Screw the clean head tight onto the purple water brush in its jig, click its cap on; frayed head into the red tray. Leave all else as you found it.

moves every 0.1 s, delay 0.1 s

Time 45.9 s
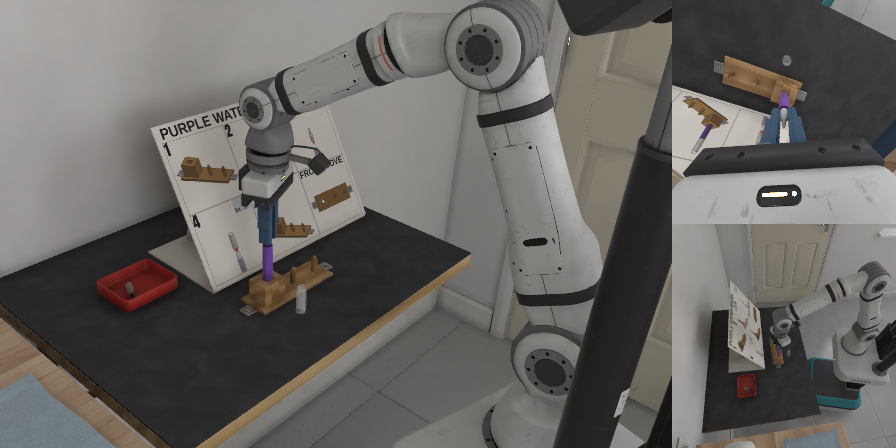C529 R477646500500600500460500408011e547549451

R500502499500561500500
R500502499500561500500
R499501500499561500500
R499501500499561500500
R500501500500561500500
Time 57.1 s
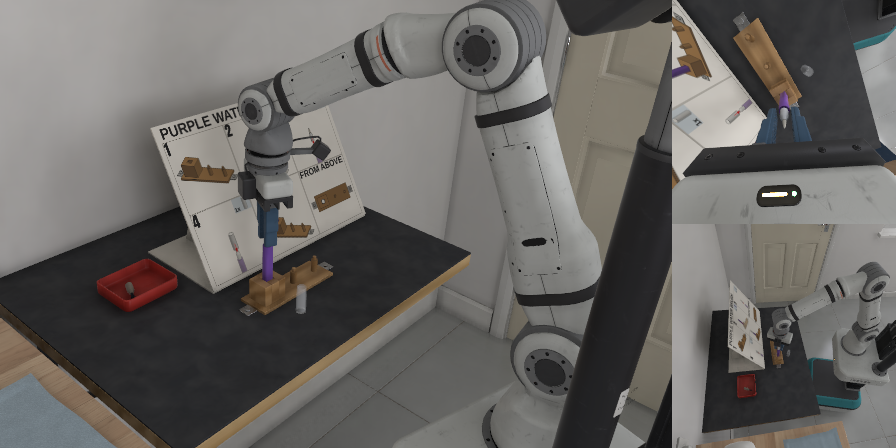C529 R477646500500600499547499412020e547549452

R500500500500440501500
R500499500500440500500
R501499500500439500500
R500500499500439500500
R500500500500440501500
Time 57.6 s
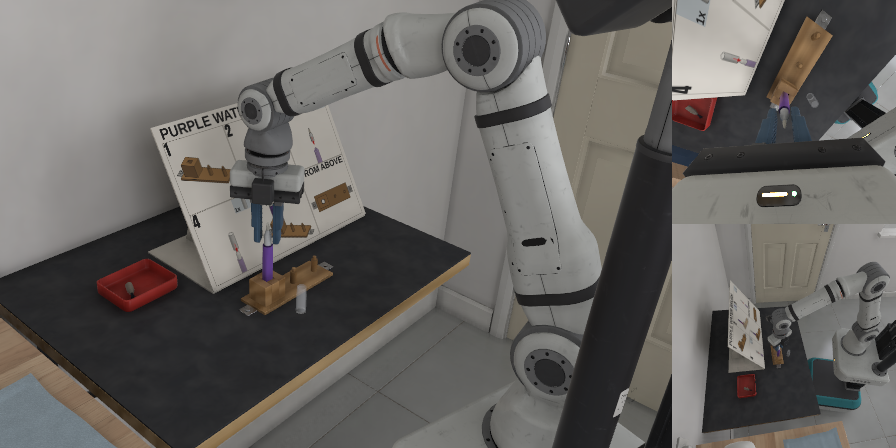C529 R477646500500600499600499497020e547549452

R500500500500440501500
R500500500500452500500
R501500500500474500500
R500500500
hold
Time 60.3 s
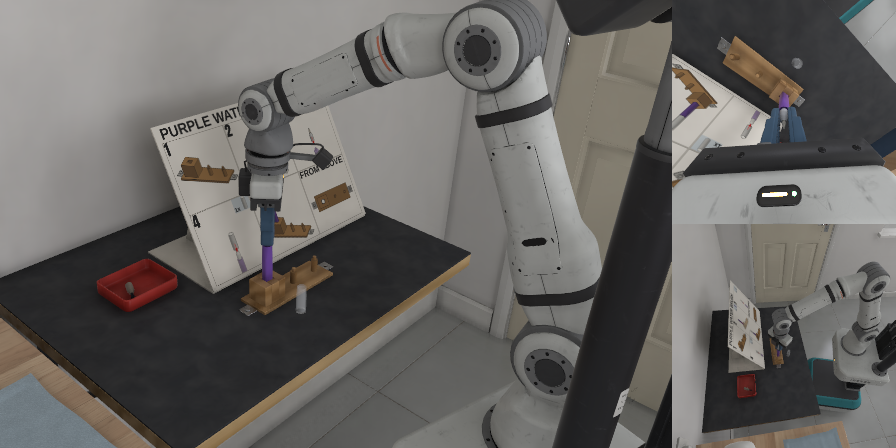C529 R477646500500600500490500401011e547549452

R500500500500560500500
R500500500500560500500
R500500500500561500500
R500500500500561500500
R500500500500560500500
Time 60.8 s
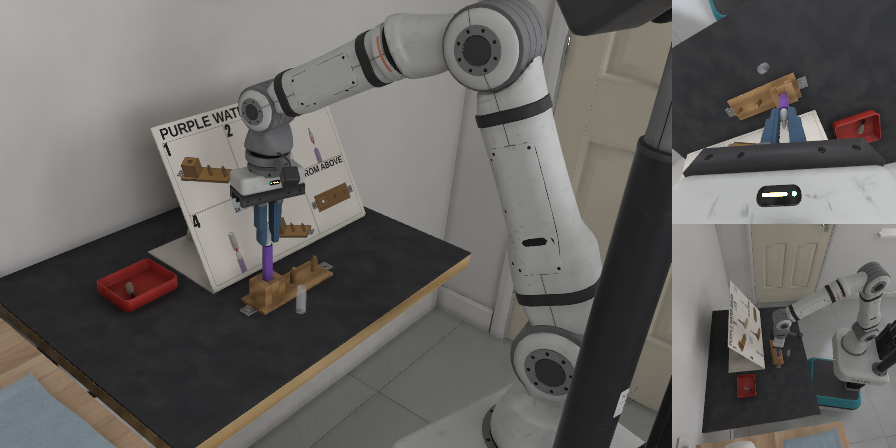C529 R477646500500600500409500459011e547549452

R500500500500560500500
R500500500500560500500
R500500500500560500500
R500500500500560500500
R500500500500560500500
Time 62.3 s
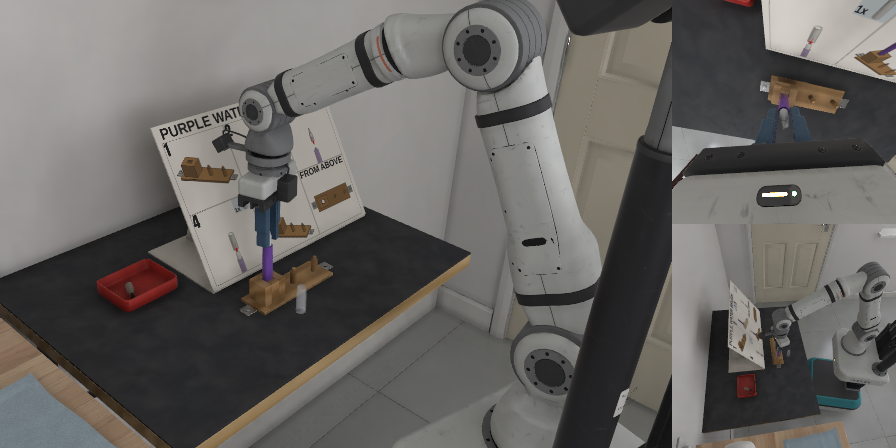C529 R477647500500600499540501592020e547549452

R500499500500443500500
R500500499500440500500
R500500499500440500500
R500500500500440501500
R500499500500440501500
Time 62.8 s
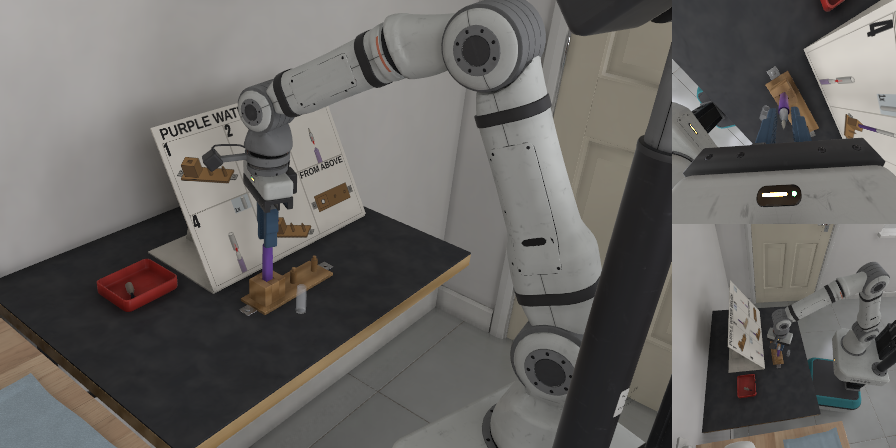C529 R477647500500600500452501588020e546549452

R501500500500440500500
R500500500500440500500
R500500500500440500500
R500500500500440500500
R501500500500444500500
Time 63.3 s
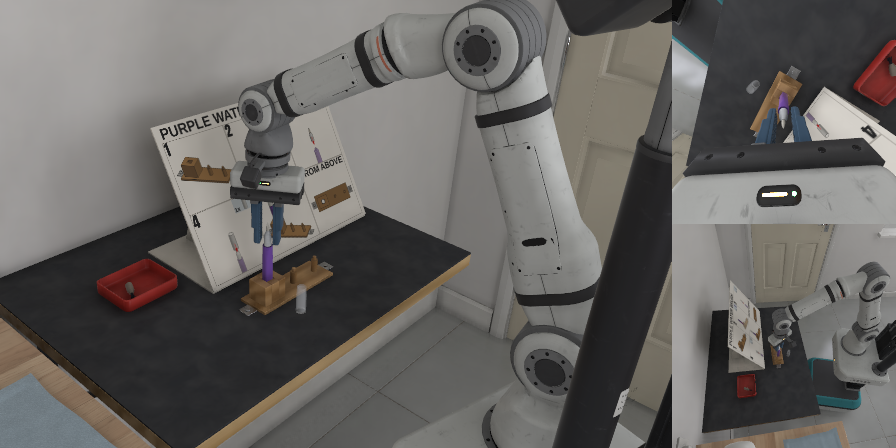C529 R477647500500600500400500503020e547549452

R500500500500463500500
hold
R500499500500497500500
R500500500500500500480
hold
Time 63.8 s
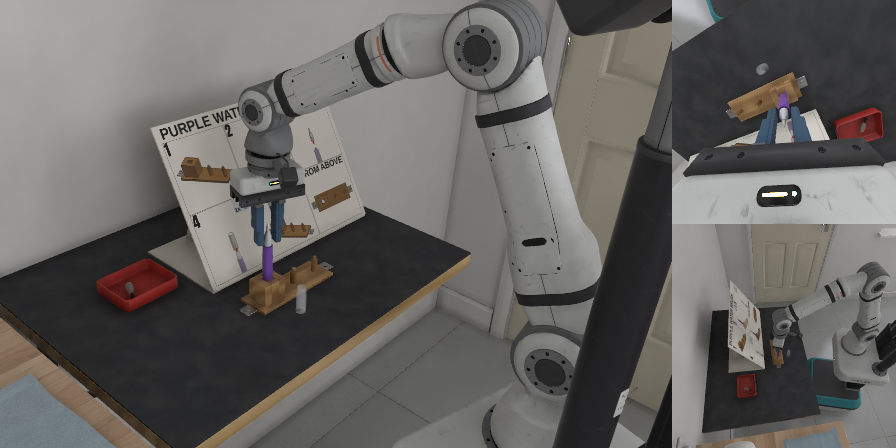C529 R477647500500600500412500452020e547549452

hold
hold
hold
hold
R500500500500504500500
R500500500500523500500
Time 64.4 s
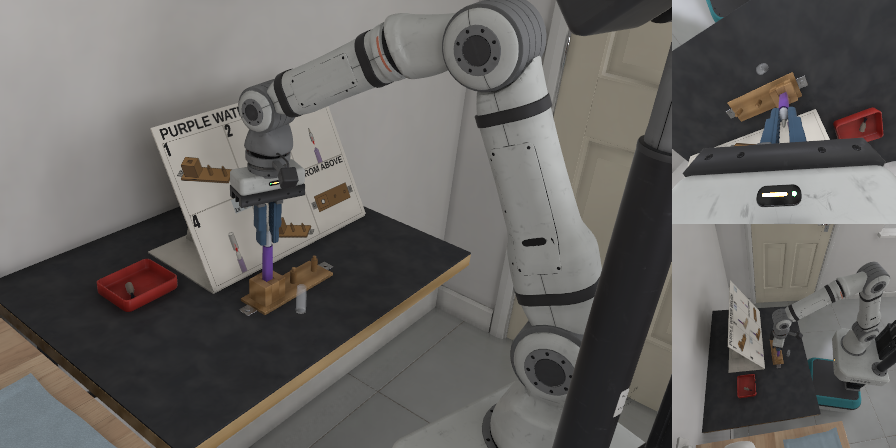C529 R477647500500600500412500452011e547549452

R500500500500544500500
R500500499500557500500
R500500499500560500500
R500500500500560500500
R500500500500560500500
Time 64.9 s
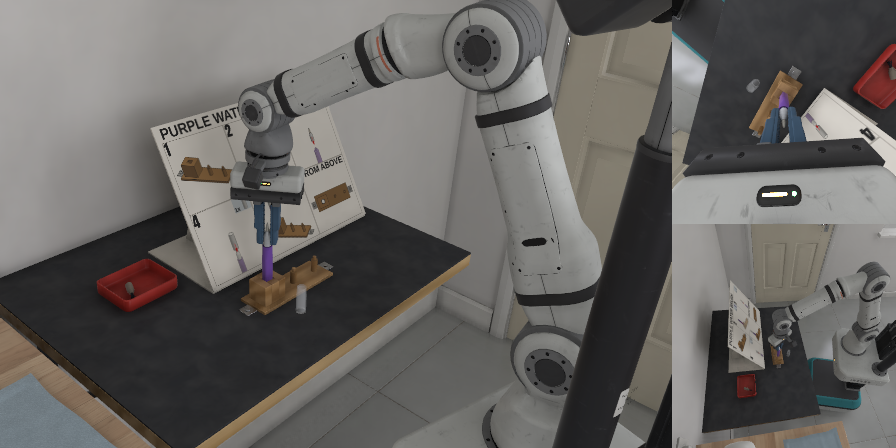C529 R477647500500600500402500521011e547549452

R500500500500560500500
R500500500500560500500
R500500500500560500500
R500500500500560500500
R500500500500561500500
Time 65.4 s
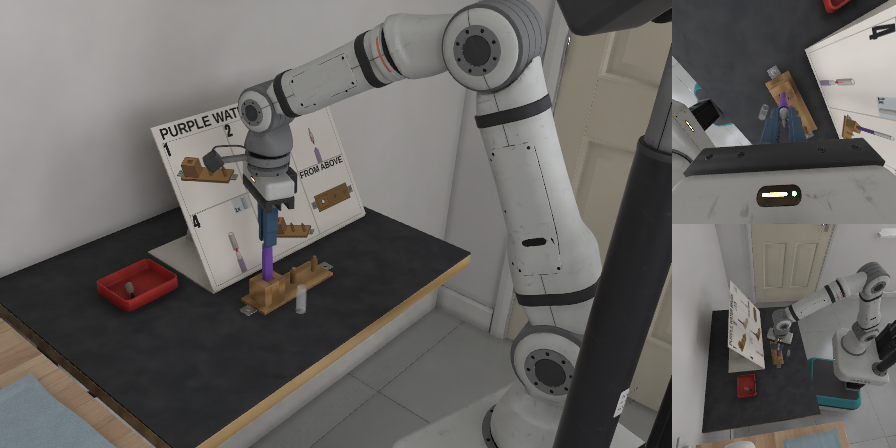C529 R477647500501600500468500595011e547549452

R500500500500557500500
R500500500500538500500
hold
R500500500500503500500
hold
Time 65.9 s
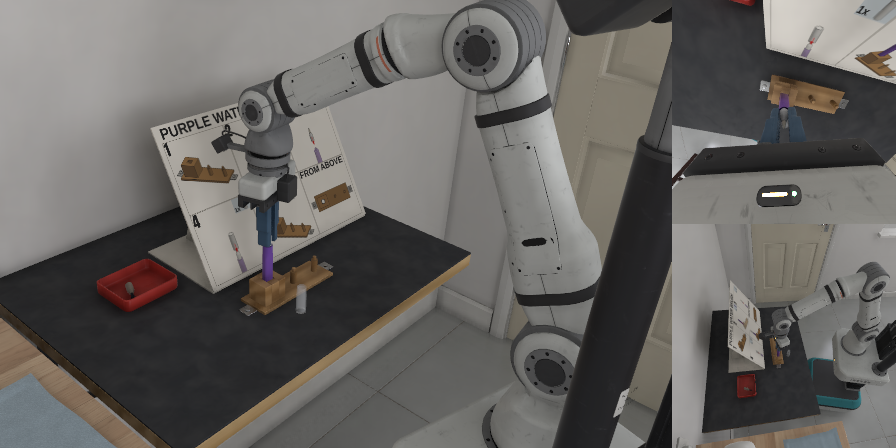C529 R477647500500600499541500591011e547549452

hold
R500500500500500500525
hold
hold
hold
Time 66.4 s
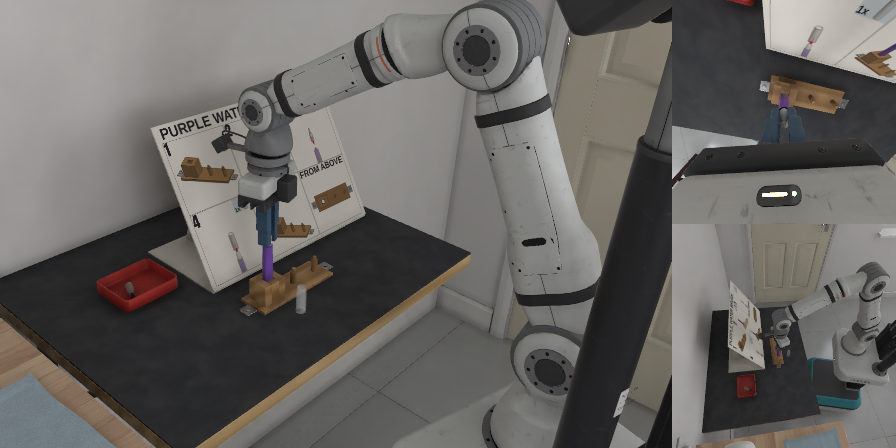C529 R477647500500600499541500591013e547549452

hold
hold
hold
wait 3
R509493496501499504500
R518488492502498509500
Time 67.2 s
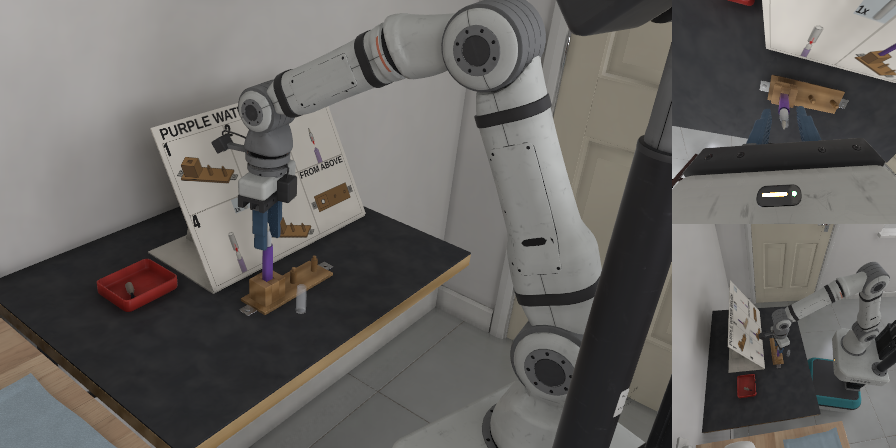C529 R477647500500600499541500591036e547549452

R526487489503496514500
R526494490504495517500
R522503492504494518500
R520509493505494519500
R518512494505494519500
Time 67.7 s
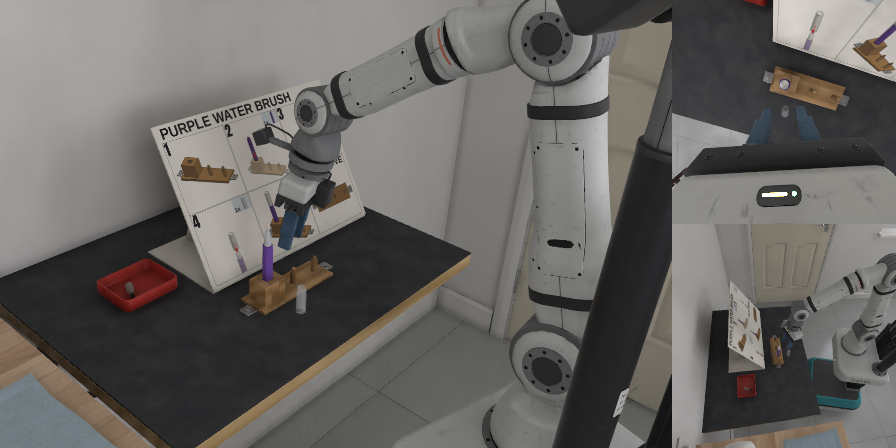C529 R487644495477597505534504594036e565542441

R517513495505495518500
R516516496505495516500
R514520496505496514500
R511522497504497511500
R506522499503498506500
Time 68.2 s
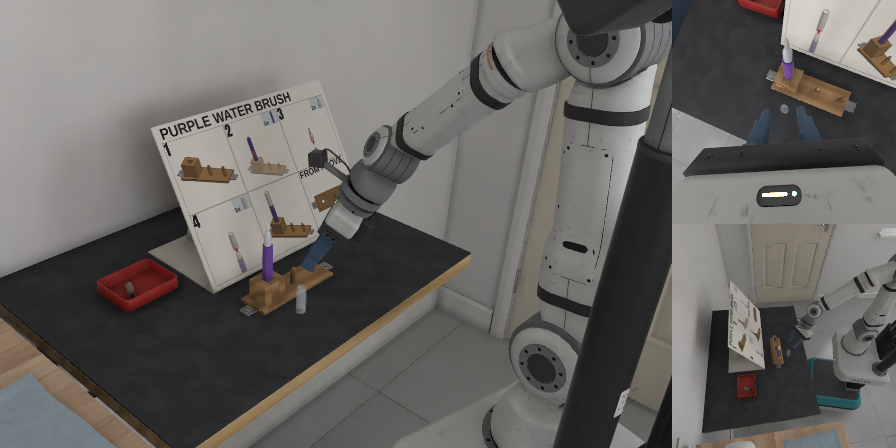C529 R495651492449585510524503597036e574541435

R502520500502499503500
R500515500
R501508499
hold
R500501500
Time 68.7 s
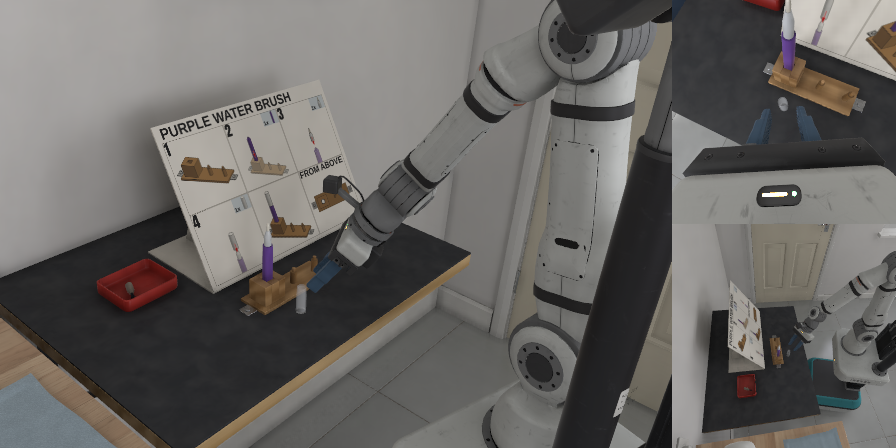C529 R497660492443581512522501597036e571541439

hold
hold
R495507501
R490514501500500500496
R485521502
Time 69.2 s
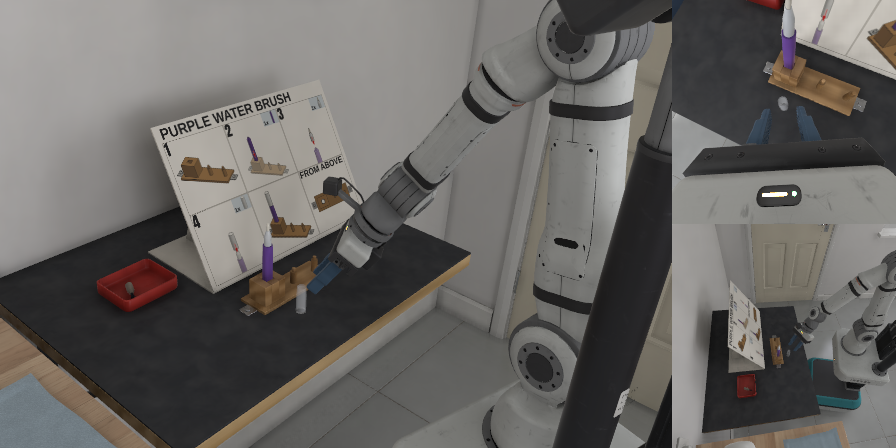C529 R496661492443581512522501597036e569542440

R484522502
R487519502
R491514502
R495508501
R497504500
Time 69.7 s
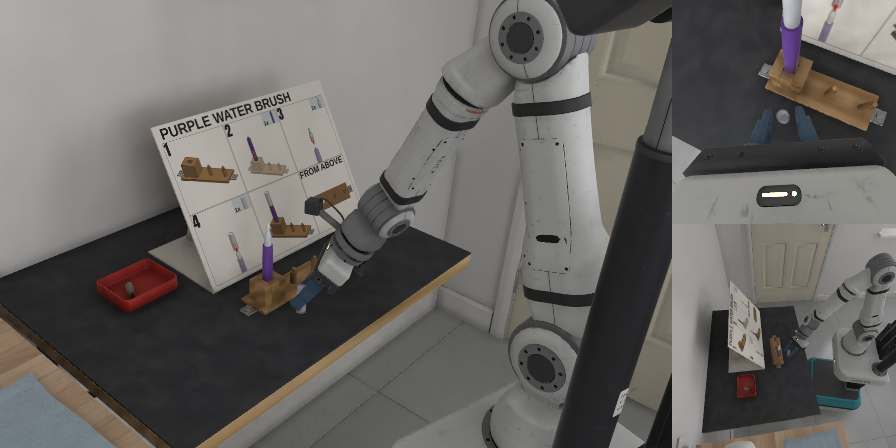C529 R489670494443581512522501597032e559545450

hold
R500500500
hold
hold
R500500500500500500468
hold
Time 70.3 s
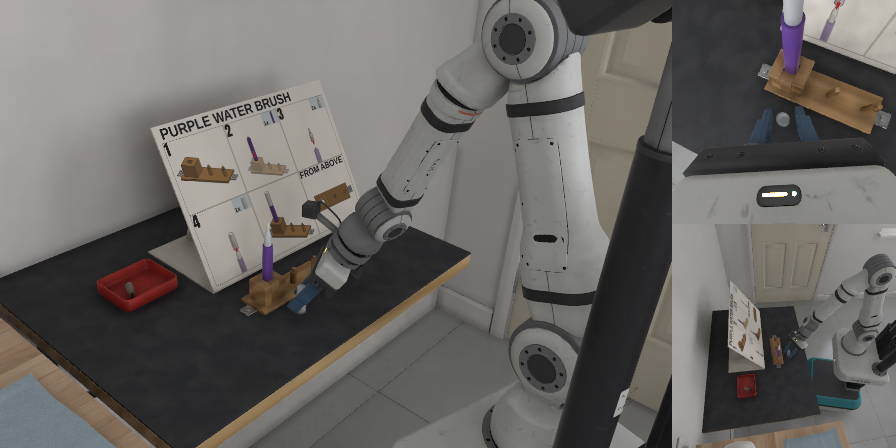C529 R488671494443581512522501597032e558545451

hold
hold
hold
hold
R500494500
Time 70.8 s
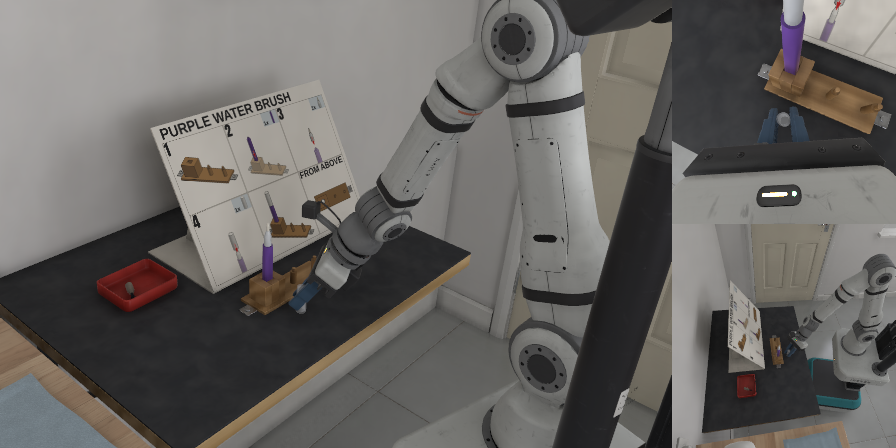C529 R488671494443581512522501597016e558545451

R500484500
R500471501
R499460501
R499452501
R499448500500500501500
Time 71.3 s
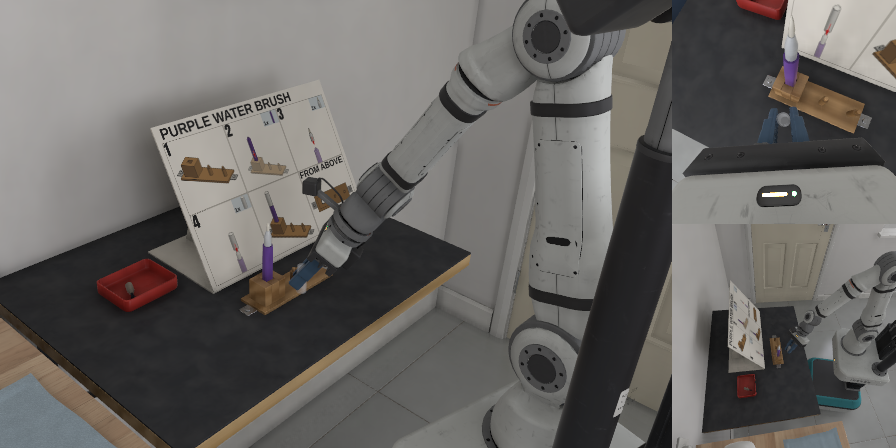C529 R488659494443581512522501598016e565543444

R499446500
R499447500
R493451503
R483459507500501500500
R473472512500502499500
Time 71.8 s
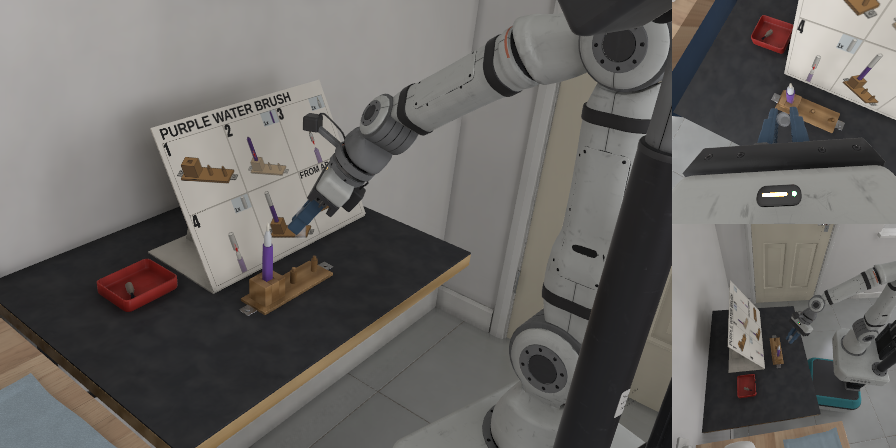C529 R487633494443581512522501597016e578540430

R466487515499503499500
R469499513499503500500
R479508509
R491510504
R498508501
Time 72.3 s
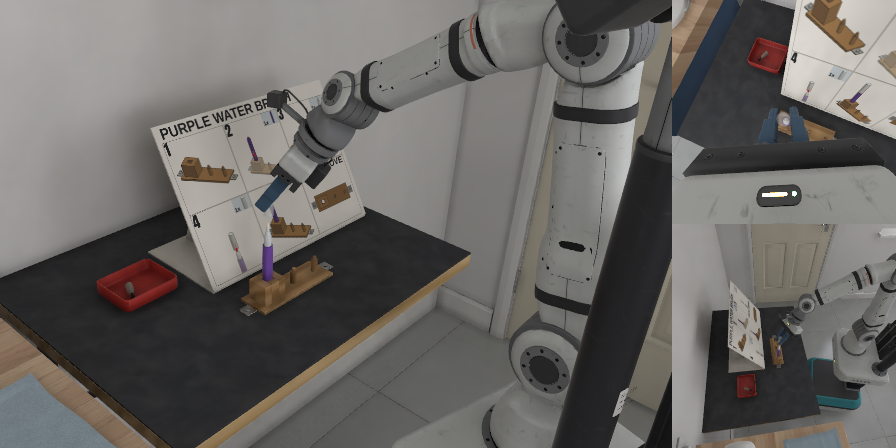C529 R475630501444582513526502597016e571541436

R499505500
R500502500
hold
hold
R501508500
R501517500
